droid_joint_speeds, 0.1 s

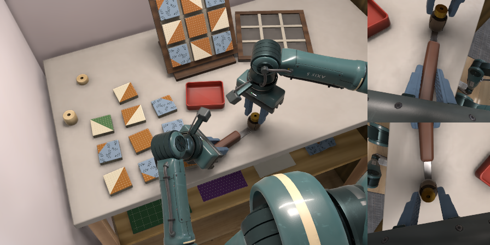R joints 68 -9 -73 65 -119 98 122, 458 111 56, 0 1 -100, 80 60 0, 33. L joints -2 25 8 116 65 -89 128, 405 220 20, 31 -63 -71, -90 -43 -1, 23. Torso joints 385. Base. Camera -79 356 837, 58 -6 -81, -18 -98 -6

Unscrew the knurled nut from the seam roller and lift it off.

[-0.13, -0.02, 0.15, 0.05, -0.23, 0.09, 1.69, 0.70, 0.00, 0.00, 0.00, 0.00, 0.00, 0.00, 0.00, 1.00, 0.000, 0.000, 0.000, 0.00]
